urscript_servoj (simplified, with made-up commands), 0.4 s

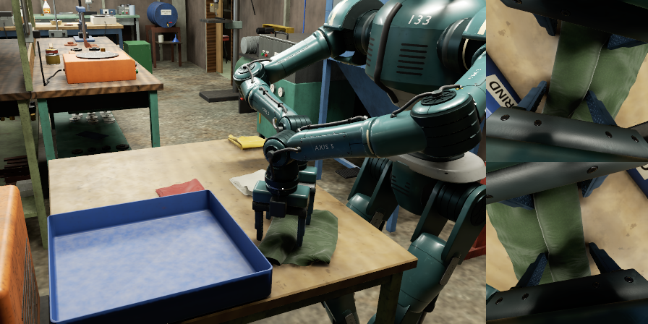R joints 64 19 -94 101 60 -79 35, 376 -6 19, 6 6 -100, 76 -64 1, 81. L joints 75 23 -104 87 81 -68 -64, 442 64 19, -5 -6 -100, -75 66 0, 76. Torso joints 435. Base. Camera 891 757 518, -43 -83 -37, -89 45 2
right: servoj([1.1091, 0.3313, -1.6481, 1.7579, 1.0393, -1.3747, 0.6145])
right: rq_move(67)
left: servoj([1.3164, 0.3974, -1.8119, 1.5263, 1.4139, -1.1932, -1.1237])
left: rq_move(79)
set_torso([0.435])
set_base([0.000, 0.000, 0.0000])

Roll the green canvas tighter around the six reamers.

right: servoj([1.1112, 0.3366, -1.6420, 1.7442, 1.0529, -1.3700, 0.5947])
right: rq_move(80)
left: servoj([1.3167, 0.3873, -1.8073, 1.5099, 1.4191, -1.1971, -1.1309])
left: rq_move(93)
set_base([0.000, 0.000, 0.0001])
